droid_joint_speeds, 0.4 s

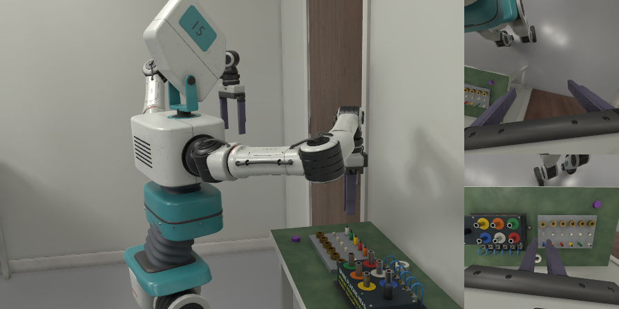R joints 107 68 -96 110 -80 97 -108, 413 -338 188, 0 0 -100, 50 87 0, 20. L joints -22 132 50 108 133 -94 46, 360 255 343, 0 0 -100, 0 100 0, 128. Torso joints 391. Base. Camera -417 -1294 652, 43 87 -23, 89 -45 -5

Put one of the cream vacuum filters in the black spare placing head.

[-0.09, -0.02, -0.04, -0.01, -0.08, -0.08, 0.00, 0.84, 0.00, 0.00, 0.00, 0.00, 0.00, 0.00, 0.00, 0.00, 0.000, 0.000, 0.000, 0.000]
